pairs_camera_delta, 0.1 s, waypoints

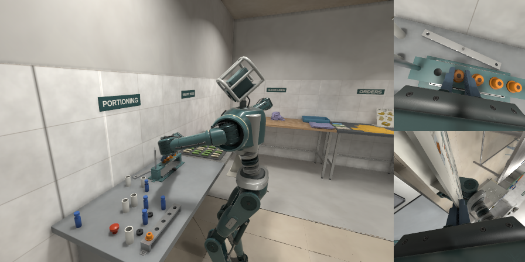R 346 71 1530, 12 84 -53, 80 -39 -45, 2. L -237 200 1325, -54 73 42, 39 -22 89, 23. Base. Camera 638, 1 -97 -25

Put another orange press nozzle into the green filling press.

R: position x=+0 y=+0 z=+0 rotation rx=+0.1 ry=+0.4 rz=+0.2 grip=-2 | L: position x=+0 y=+10 z=+3 rotation rx=+0.0 ry=-0.3 rz=-0.1 grip=-5 | base forward=+0 left=-1 turn_left=+0.0
